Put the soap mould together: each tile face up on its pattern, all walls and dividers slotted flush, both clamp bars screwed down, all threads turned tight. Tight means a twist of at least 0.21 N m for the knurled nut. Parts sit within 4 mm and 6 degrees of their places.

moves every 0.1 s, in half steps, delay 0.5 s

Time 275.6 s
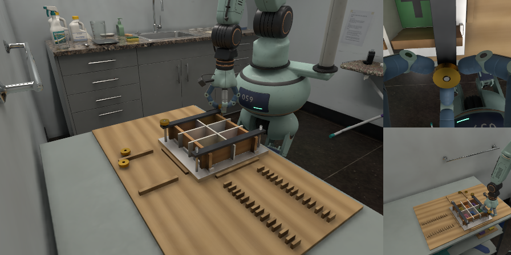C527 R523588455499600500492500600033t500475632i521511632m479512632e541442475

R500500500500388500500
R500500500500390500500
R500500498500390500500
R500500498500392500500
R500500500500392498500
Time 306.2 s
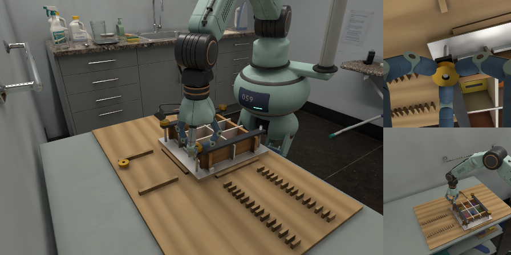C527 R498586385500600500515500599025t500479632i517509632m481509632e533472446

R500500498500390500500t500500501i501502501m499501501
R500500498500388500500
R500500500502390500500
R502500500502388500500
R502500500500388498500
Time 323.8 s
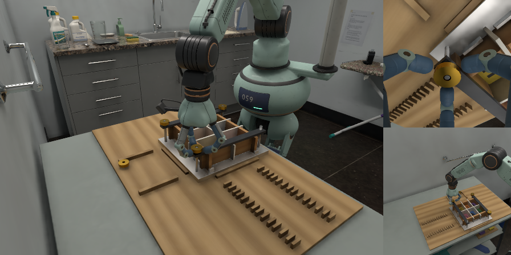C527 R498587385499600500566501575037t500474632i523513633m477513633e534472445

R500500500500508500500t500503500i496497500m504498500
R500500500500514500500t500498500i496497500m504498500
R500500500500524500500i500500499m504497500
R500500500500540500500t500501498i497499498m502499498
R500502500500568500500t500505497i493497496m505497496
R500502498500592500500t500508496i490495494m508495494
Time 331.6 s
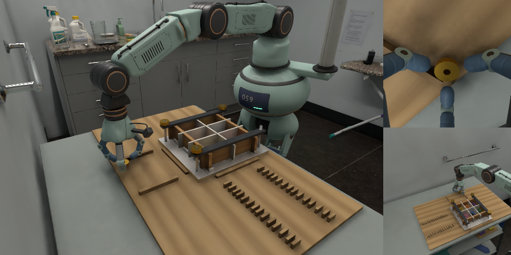C527 R446604396500600500426500433043t500471633i525515633m475515633e507513451

Rt500506500i496497500m504497500
hold
Ri496497500m504497500
Rt500503500i495498500m504498500
Rt500502500i495498500m501500500
Rt500503500i495498500m499500500
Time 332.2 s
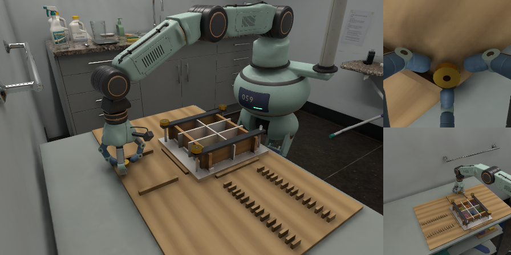C527 R446606396500600500426500433042t500471633i525515633m475515633e507515451

Rt500503500i496497500m499500500
Rt500504500i500499500
Rt500499499i499499499m503498499
Rt500501498i496498497m505497497
Rt500500498
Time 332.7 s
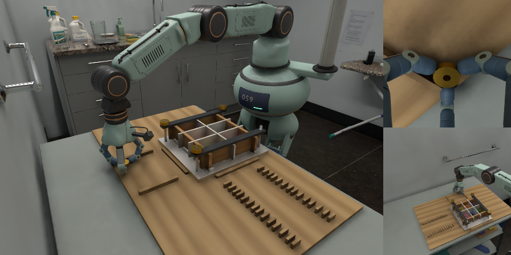C527 R446606396500600500426500433029t500478633i518511633m479513633e507515451

Rt500502499i496498498m505497498
R502490500500498500500t500502499i496498498m505497498
R504470500500496500500t500503499i495497497m506496497
R518450503500484500500
R538440508500466500500
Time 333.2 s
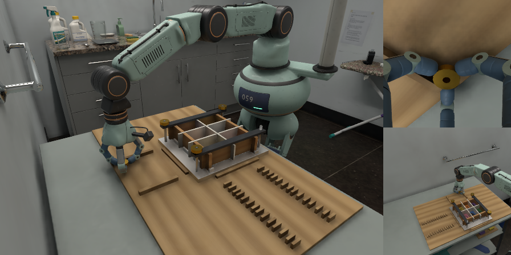C527 R446606396500600500426500433025t500480632i516509632m480512632e507515451

R559438513500444500500t500503498i494498497m506496496
R577442516500426498500
R587450518500418498500t500504498i493498497m507496496
R589460520500414498500t500505498i493497496m508496496
R589466520502414500500i492497496m509496496
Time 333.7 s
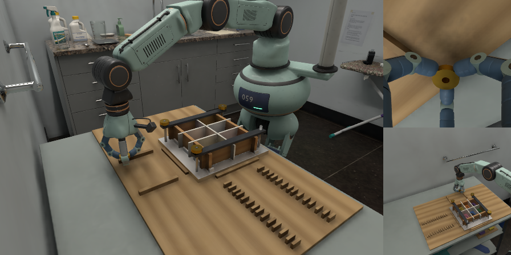C527 R448599396500600500433500426024t500480632i515508631m480511632e508507451

R589470518502414500500
R589474518502414498500
R585478518500416498500m509495495
R583480518500414498500
R585482518502414498500
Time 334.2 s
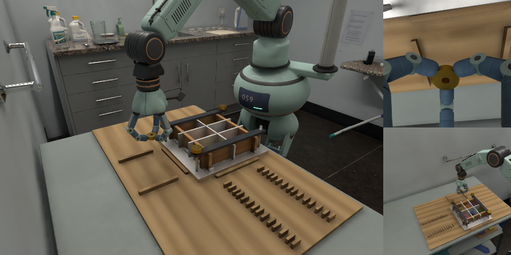C527 R470585401499600499498499400023t500481631i515508631m480511632e519477454

R585484516502414498500
R581486516500416498500
R583488518500414498500
R581490518500416498500
R581492516500414498500
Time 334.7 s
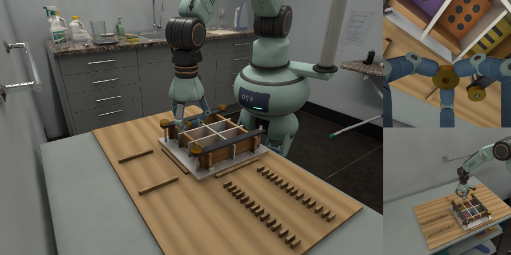C527 R494579405499600500572500431023t500481631i515508632m481511632e532460457

R579494516500414500500
R579496518500414500500
R581500518500414498500
R577506516500416498500
R573510513500418498500
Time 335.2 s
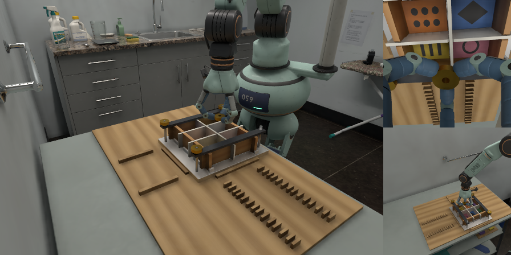C527 R517576410500600500600500505023t500481631i515508632m481511632e543449461

R559516513500432498500
R544524510500452500500
R524522505500474500500
R510510502500490498500t500503498i493498497m507496496
Rt500502499i495499498m506497497
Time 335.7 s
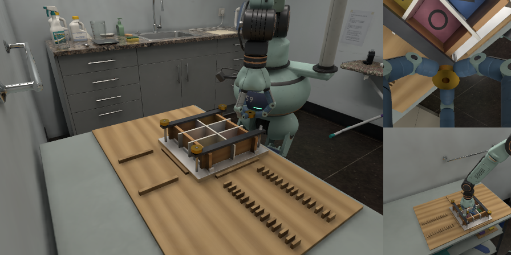C527 R539576414500600500566500575023t500481631i515508632m481511632e553444464

R498500500
hold
R498506500i494499497
R498516500500498502500
R500520500
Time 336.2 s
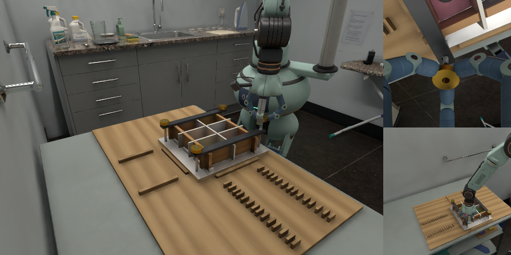C527 R548580416500600500538500592023t500481632i515508632m481511632e557444462

R500514498
R500510500
R500508500
R500506500
hold
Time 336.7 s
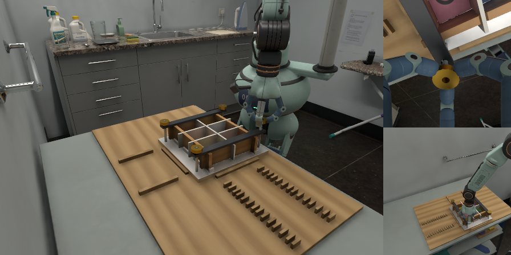C527 R547583415500600500538500593023t500481632i515508632m481511632e556445460

hold
hold
R500506500500506502500
R500512500500518502500
R500510502498554500500
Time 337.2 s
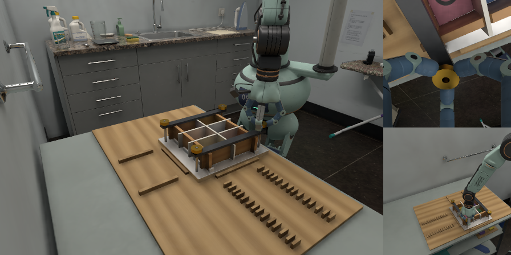C527 R547585415500600500538500593023t500481632i515508632m480511632e556447458

R502504502498590500500
R502502502500606500500t500504498i493498496m507496496
R502502502500610500500i492497496m508495496
R504502500500610500500i492497495
R504502500500612500500
R502502500498612500500t500505498
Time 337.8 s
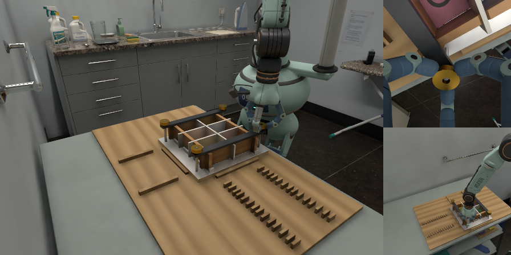C527 R547587415499600499555501584023t500481631i515508632m481512632e556448457

R502502500498610500500i492498496
R502502498500612500500
R502502498500610498500
R502502498500610500500
R502502498500608500500
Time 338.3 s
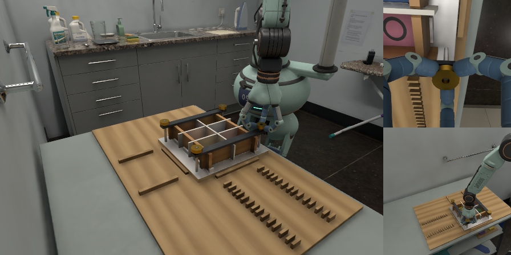C527 R548587416499600500600501497023t500481631i515507631m481511632e556448457

R500502496498610500500
R500502496498610500500
R500502496500610500500
R498502498500608498500
R498502498498610500500
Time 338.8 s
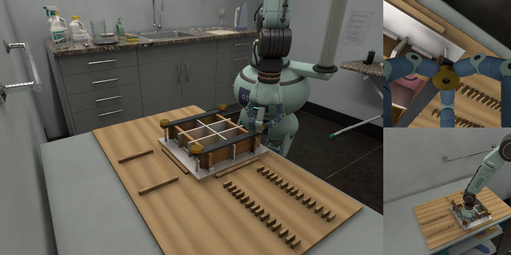C527 R548587416499600500548500412022t500481631i515507631m481512632e556448457

R498502498498610500500t500504498i491499496
R496502498500612500500
R496502500500610500500
R496502500498612500500
R496502500498612500500
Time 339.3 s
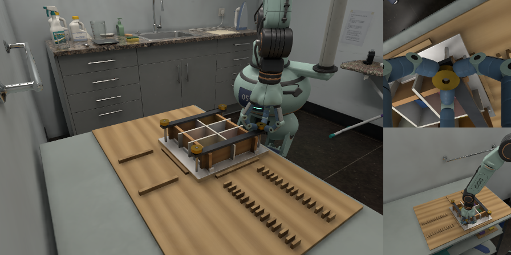C527 R548587415499600500449499414022t500481631i515507631m481512632e556448457

R498502502500612500500
R498502502500610500500
R498502502498610500500
R498502504498610500500
R498502504500612500500
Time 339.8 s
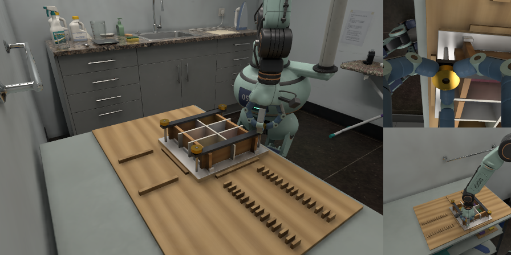C527 R548587414499600499400499499023t500481631i515508631m481511632e556448457

R500502504500602500500
R500502502500564500500
R500502502500522500500
R500502502500506500500
hold
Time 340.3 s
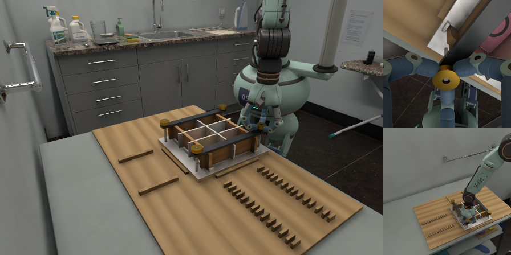C527 R547587415499600499449500586023t500481631i515508632m481511632e556448457

Rt500503499i493499497m506496497
R500502500500496500500t500501500i498500499m502498499
R500502500500486500500t500499500i501500500m499500500
R502502500500452500500t500497500i503502500m498502500
R502502498500416500500t500495500i504502500m496503500
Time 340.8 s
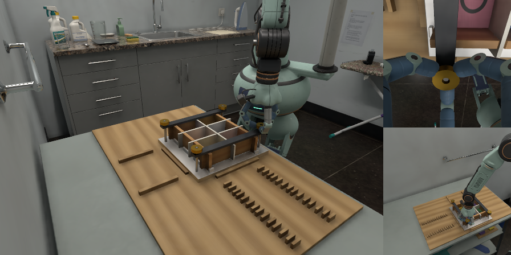C527 R547587415499600499496501600023t500481631i515508632m481511632e555448457

R502502498502400500500t500494500i508505500m496503500
R502500498500398500500t500495501i506504501
R502500500500396500500t500498501m500500501
R502500500500396500500
R502500500500398500500
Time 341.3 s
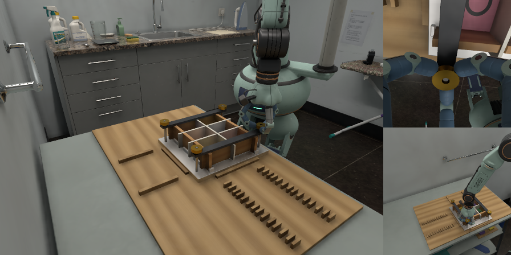C527 R547587415499600499479501598026t500479632i516509632m479512632e555448457

R502500500502398500500m501499500
R502500500502398500500
R500500500500398500500
R500500502500396500500
R502500502500396500500
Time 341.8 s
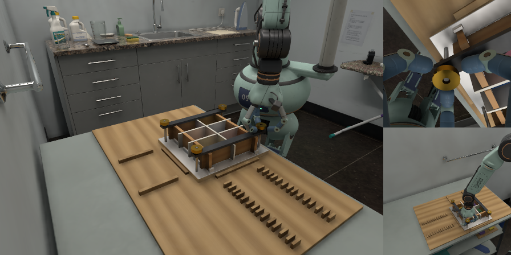C527 R548587415499600499407500538038t500473633i523513632m476514633e556449456

R502500502502396500500
R500500500502398500500
R500500500500398500500
R500500502500396500500
R500500502502396500500
